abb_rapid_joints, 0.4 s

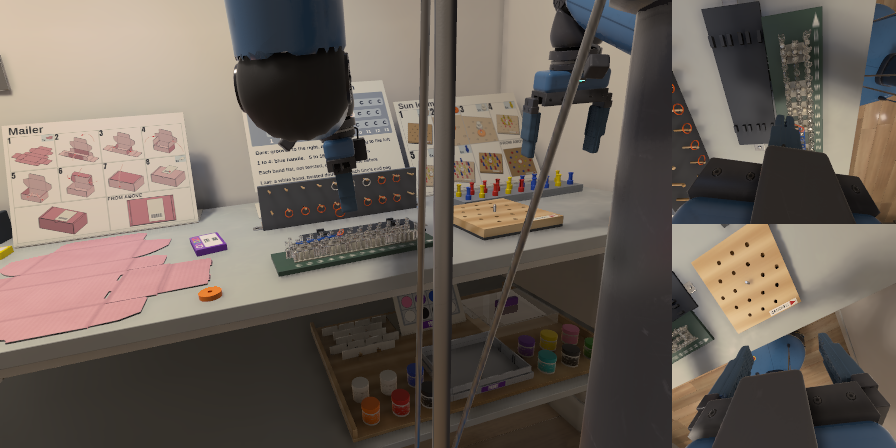R joints -5 -2 119 -1 -109 5, 435 -187 163, 14 0 -99, 0 -100 0, 94. L joints -3 1 102 5 -99 -86, 450 177 86, 5 -9 -99, -100 -1 -5, 1. Torso joints 755. Base. Camera -223 172 250, 96 5 -28, 2 -100 -8
T_ROB_R: MoveAbsJ [-5.2,-2.1,118.7,-0.9,-108.6,4.6], vmax, fine, tool0;
T_ROB_R: g_MoveTo 94.0;
T_ROB_L: MoveAbsJ [-2.8,0.5,101.8,5.3,-99.2,-85.7], vmax, fine, tool0;
T_ROB_L: g_MoveTo 1.4;
Set_torso [755.2];
Set_base [0.0,0.0,0.0];

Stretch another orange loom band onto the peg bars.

T_ROB_R: MoveAbsJ [-5.2,-2.3,119.0,-0.9,-108.6,4.7], vmax, fine, tool0;
T_ROB_L: MoveAbsJ [-5.5,-5.2,107.3,-0.6,-89.9,-53.8], vmax, fine, tool0;
T_ROB_L: g_MoveTo 5.4;
Set_base [0.1,0.0,0.0];
